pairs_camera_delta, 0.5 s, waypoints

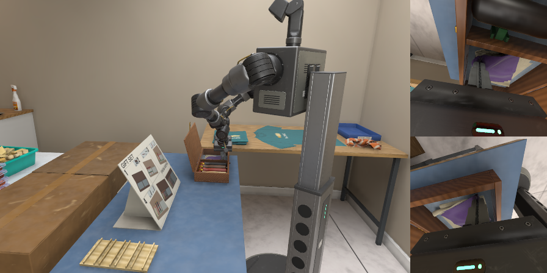R 118 114 1754, 0 100 5, 100 1 -8, 3. L 113 134 1663, 5 78 62, -100 -1 10, 2. Base. Camera 622, 1 -96 -27

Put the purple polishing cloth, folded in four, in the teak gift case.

R: position x=+0 y=+1 z=+0 rotation rx=+0.1 ry=+0.0 rz=+0.1 grip=+2 | L: position x=-1 y=+3 z=+1 rotation rx=-0.1 ry=+0.4 rz=+0.1 grip=-2 | base forward=+0 left=+0 turn_left=+0.0
